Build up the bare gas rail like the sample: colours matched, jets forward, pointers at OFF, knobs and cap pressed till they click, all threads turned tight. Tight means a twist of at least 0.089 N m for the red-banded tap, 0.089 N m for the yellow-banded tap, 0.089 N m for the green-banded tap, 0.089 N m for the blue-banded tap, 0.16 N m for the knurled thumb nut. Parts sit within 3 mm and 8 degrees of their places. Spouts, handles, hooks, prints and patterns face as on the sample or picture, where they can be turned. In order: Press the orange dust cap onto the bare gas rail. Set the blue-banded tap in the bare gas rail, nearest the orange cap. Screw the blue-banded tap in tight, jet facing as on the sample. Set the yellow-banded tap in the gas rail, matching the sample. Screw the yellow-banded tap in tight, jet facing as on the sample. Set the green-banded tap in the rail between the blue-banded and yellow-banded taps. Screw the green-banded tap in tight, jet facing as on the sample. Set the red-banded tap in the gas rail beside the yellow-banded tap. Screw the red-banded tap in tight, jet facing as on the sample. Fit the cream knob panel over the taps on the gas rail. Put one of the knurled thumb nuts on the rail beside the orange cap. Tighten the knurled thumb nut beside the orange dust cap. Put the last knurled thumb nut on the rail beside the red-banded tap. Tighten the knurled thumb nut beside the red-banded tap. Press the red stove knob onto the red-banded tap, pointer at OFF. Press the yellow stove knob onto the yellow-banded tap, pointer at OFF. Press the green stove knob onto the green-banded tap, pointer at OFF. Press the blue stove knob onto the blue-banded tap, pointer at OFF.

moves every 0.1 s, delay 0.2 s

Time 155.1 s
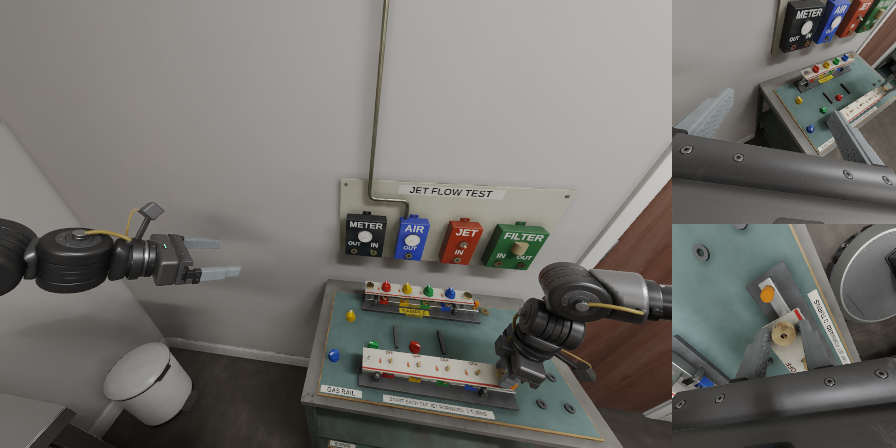C534 R598653313499600500466500406035e645559285 L438584344566549557566499425110e351580271

R500500499500441500500e500498502
R500499500500441500500
R500499500501441500500
R500500500501441500500
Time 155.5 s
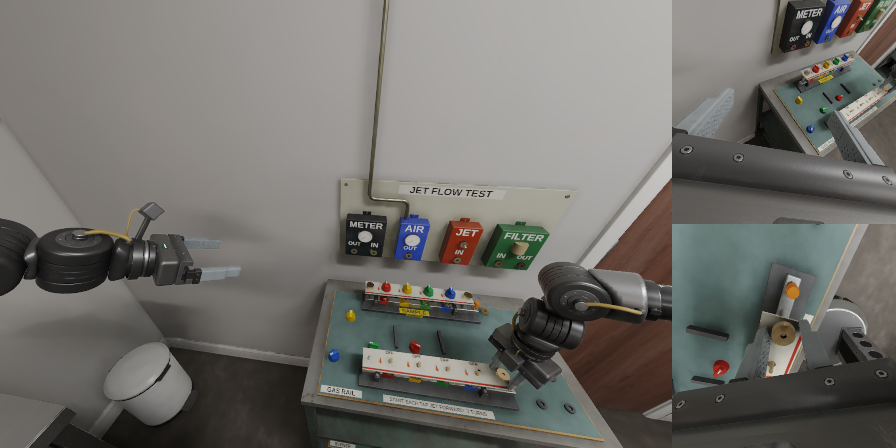C534 R598654313499600499546500411035e645560285 L438584344566549557566499425110e351580271

R500500500500441500500e499499503
R501500500500440500500
R500500500500441500500
R500500500500441500500
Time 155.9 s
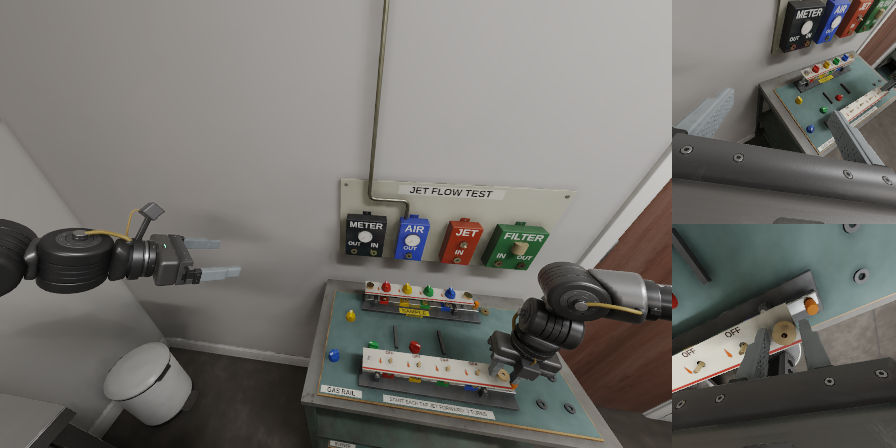C534 R598653313500600500594500465035e645560285 L438584344566549557566499425110e352580271

R500500500500441500500e499498503
R500500500500441500500
R500500500500441500500
R500500499500440500500
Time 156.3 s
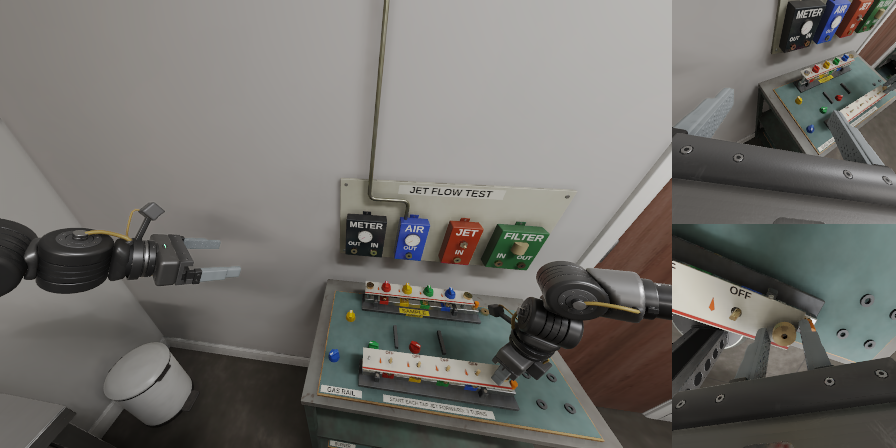C534 R598654313500600499584500555035e645559286 L438584344566549557566499425110e352580271

R500500500500441500500e500499500
R500500500500441500500
R500500500500443500500
R500500499500451500500
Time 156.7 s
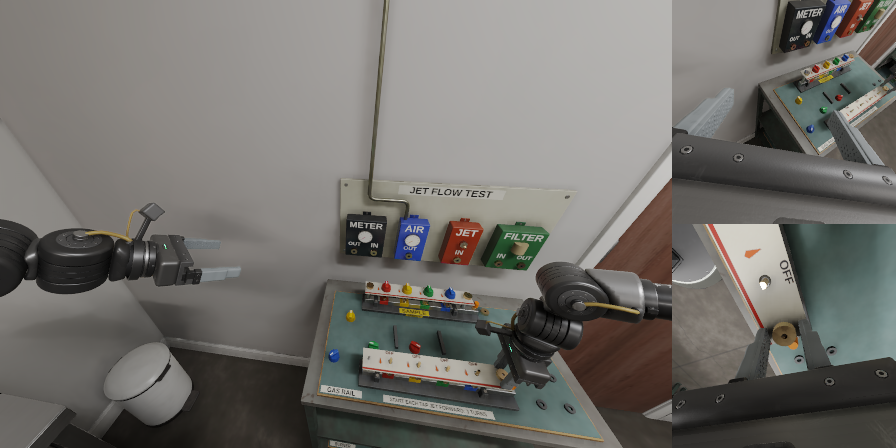C534 R598654313501600500515500599035e645560286 L438585344566549557566499425110e351581271

R500499500500462500485e501498500
R500499500500478500500
hold
hold
